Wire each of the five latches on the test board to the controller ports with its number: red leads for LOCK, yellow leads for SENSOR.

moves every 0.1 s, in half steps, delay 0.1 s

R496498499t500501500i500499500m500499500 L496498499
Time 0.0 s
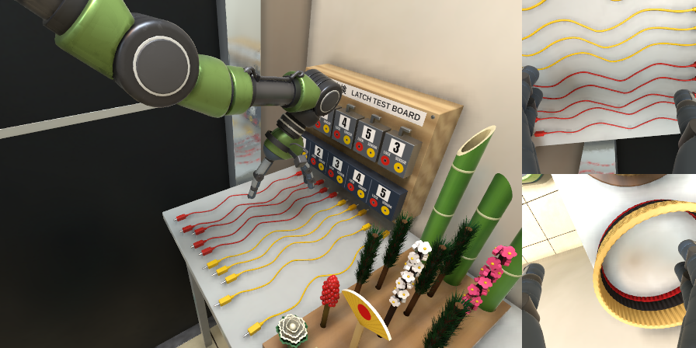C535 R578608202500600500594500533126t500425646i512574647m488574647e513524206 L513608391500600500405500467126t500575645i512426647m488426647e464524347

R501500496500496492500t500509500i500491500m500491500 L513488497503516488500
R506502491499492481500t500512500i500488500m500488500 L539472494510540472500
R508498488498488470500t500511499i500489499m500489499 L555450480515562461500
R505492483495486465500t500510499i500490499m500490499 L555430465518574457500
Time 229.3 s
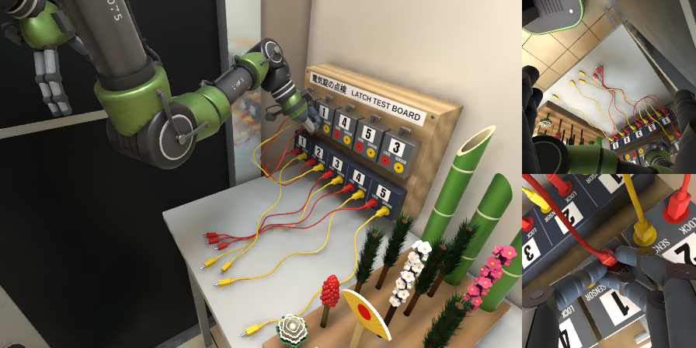C535 R538588439558565550479453586000t500489643i512515646m488497641e459552352 L415549391521597509521486597126t500575645i512426647m488426647e345553334

Rt500495502i500500501m500515504
Rm500516505
R496496499m500516505
R491490495t500498501m500517505
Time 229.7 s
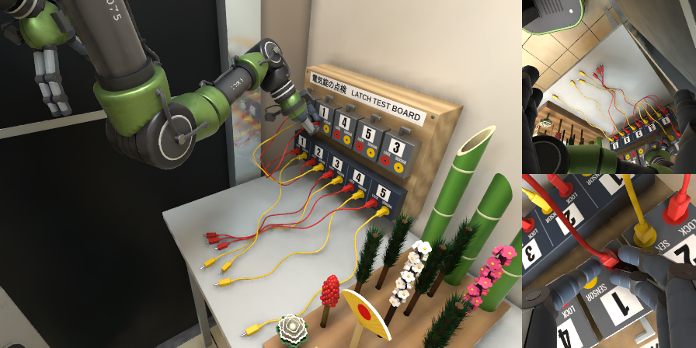C535 R538588438558565550479453586013t500483645i512517647m488508643e459552351 L415549391521597509521486597126t500575645i512426647m488426647e345554334

R480480488t500497501i500502500m500519505
R468466479t500498500m500517504
R453452468508506502500m500512502
R437440458519514505500m500497500
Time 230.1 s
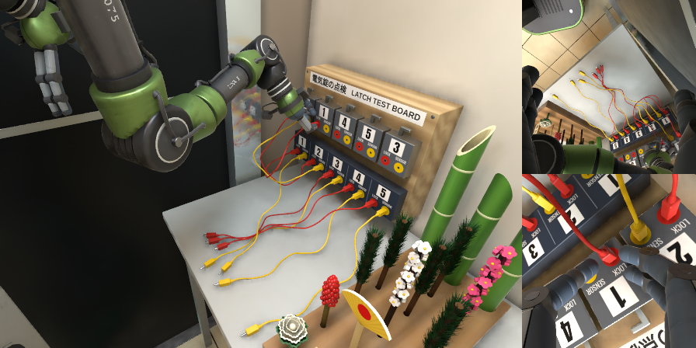C535 R535585437558565550479453586024t500481646i512518647m488525648e458552349 L415549392521597509521487597126t500575645i512426647m488426647e345554334

R426440444538530512500m500492499
R422452429559552520500m500491498
R427476412569574529500
R435504397566590539500
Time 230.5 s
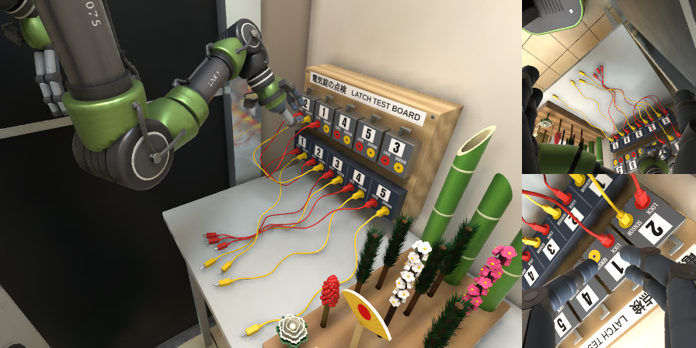C535 R523575428562559552496436577023t500480645i512519647m488522648e451554338 L415549391521597509521487597126t500575645i512426647m488426647e345554334

R446536386554598546500
R454566380540602550500
R459588379526604551500
R460602381515602552500
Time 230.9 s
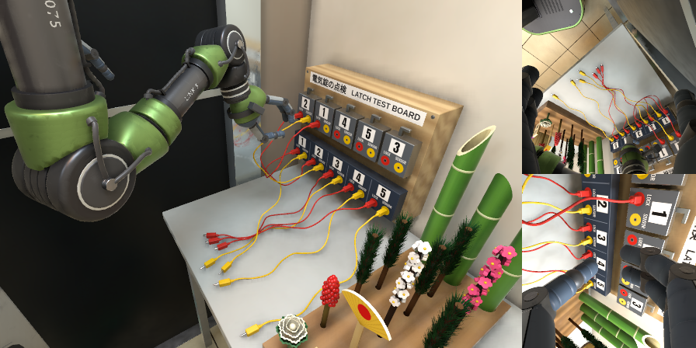C535 R513580409572560534549421537022t500480645i512519647m488520647e443553322 L415549391521597509521486597126t500575645i512426647m488426647e345554334

R458610387503600551500
R456616397495600550500
R449620405486600552500
R440624415479602554500
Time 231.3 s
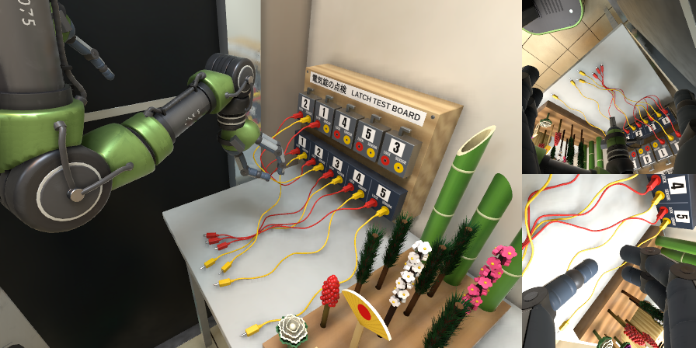C535 R506599388559581495580441492022t500480645i512519647m488520646e439551319 L415549391521597509521486597126t500575645i512426647m488426647e345554334

R433622426470600556500
R430616439461600560500
R432606454455594560500
R436592470452586562500
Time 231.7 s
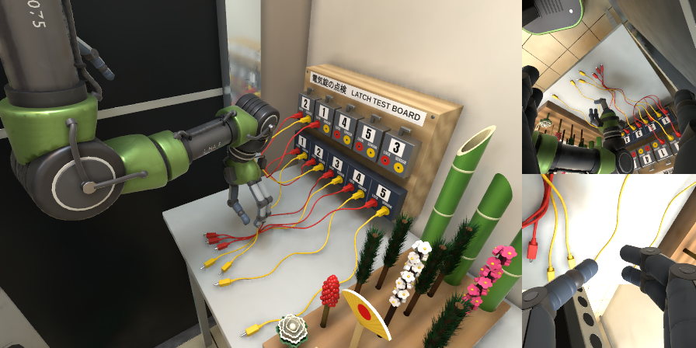C535 R494622373514589456578463450022t500480645i512519647m488520646e442553327 L415549391521597509521486597126t500575645i512426647m488426647e345554334

R448578479459568553500
R461566483469546537500
R473550484482526520500
R484528489
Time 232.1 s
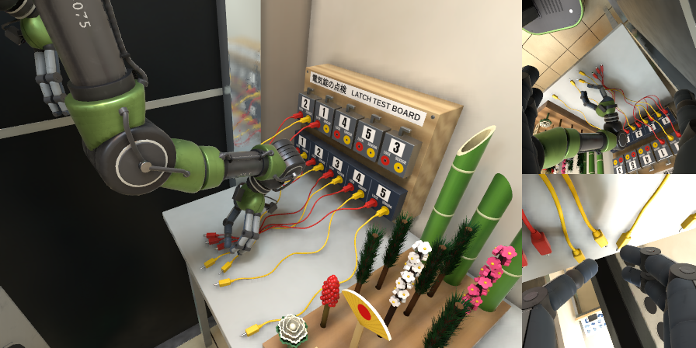C535 R483638368461569439560469426022t500480645i512519647m488520646e457553341 L415549392521597509521487597126t500575645i512426647m488426647e345554334

hold
hold
hold
hold
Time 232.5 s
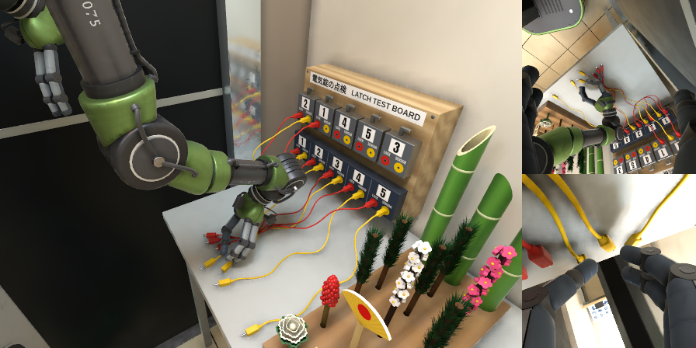C535 R482640368457567439558469425022t500480645i512519647m488520646e458553342 L415549391521597509521486597126t500575645i512426647m488426647e345554334

R496508491500502500500t500502499i500498499m500498499
R494516486500506500500t500506498i500494498m500495499
R492522485t500502500i500498500m500498500
R494522490t500510497i500492498m500492498
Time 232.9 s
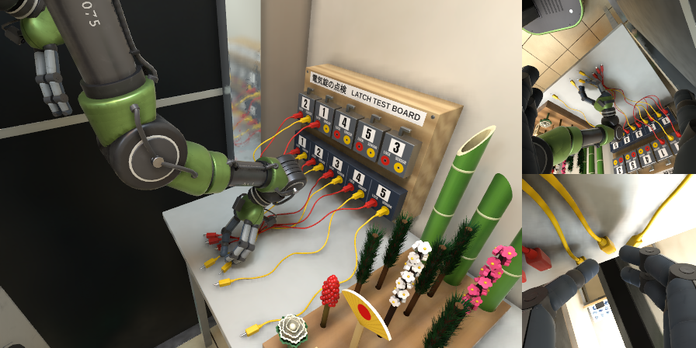C535 R481641367457567439557469424018t500482644i512517646m488518646e458553342 L415549392521597509521487597126t500575645i512426647m488426647e345554334

R497516495t500500502i500499501m500499501
R501510498502500499500t500501502i500497501m500497501
R501504498t500501502i500498501m500498501
Rt500504500i500496500m500496500
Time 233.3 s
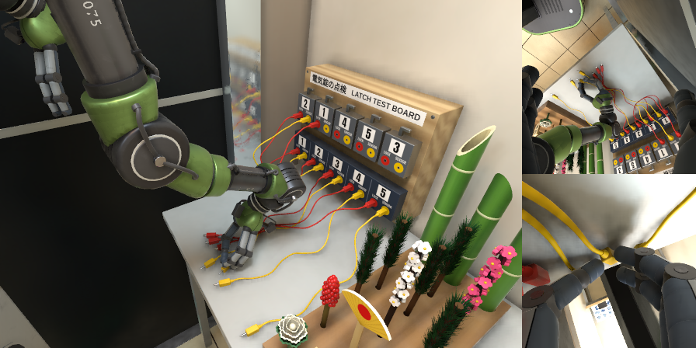C535 R481644366456567440556469424011t500486645i512514646m488514646e458553342 L415549391521597509521486597126t500575645i512426647m488426647e345554334

Rt500505500i500495500m500495500
Rt500499500i500499500m500495500
Rm500495500
Ri500500499m500495500
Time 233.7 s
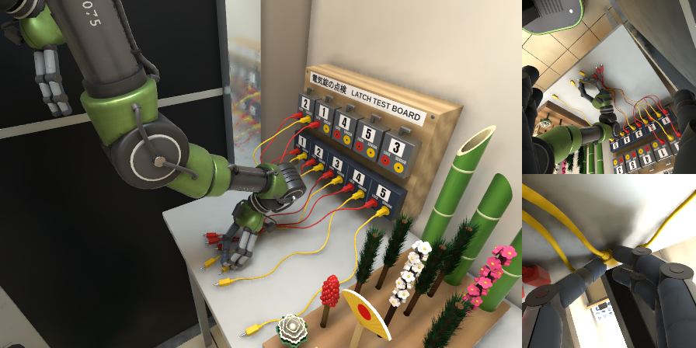C535 R481645366456567441556469423005t500489646i512512647m488509647e458553342 L415549391521597509521486597126t500575645i512426647m488426647e345553334

Rt500512495i500490496m500493497
R499498498t500525487i500479491m500484491
R499484498t500534477i500470484m500477485
R502466499504496495500t500528481m500482488
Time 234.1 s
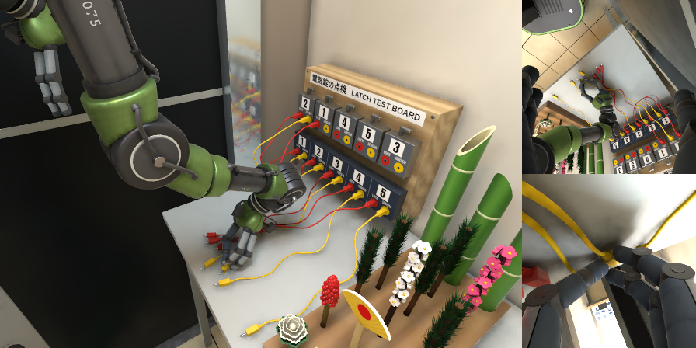C535 R481645366456567441556469423000t500492644i512513647m488501644e458553342 L415549391521597509521486597126t500575645i512426647m488426647e345554334

R518446501514480481500t500520488i500471485m500488493
R534432503526462466500t500514493i500475488m500494497
R556416509538442452500
R570404517543428443500t500518490i500473486m500491494
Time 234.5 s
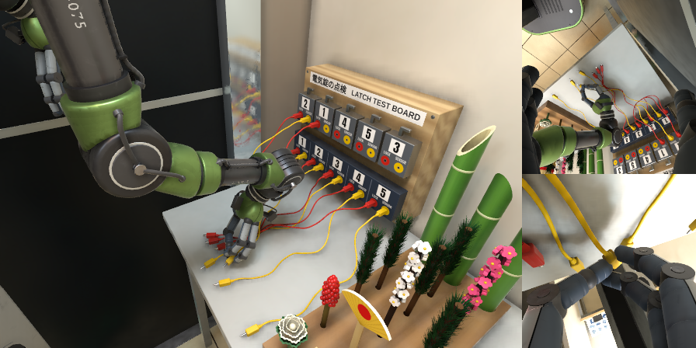C535 R484637366469575442561469427000t500494642i512514647m488498642e451554336 L415549392521597509521487597126t500575645i512426647m488426647e345554334

R577392529542416439500t500522487i500470484m500488492
R578384540535412439500t500524485i500468482m500486491
R573378551526408443500t500527482i500465480m500484490
R567376560519408447500i500465479
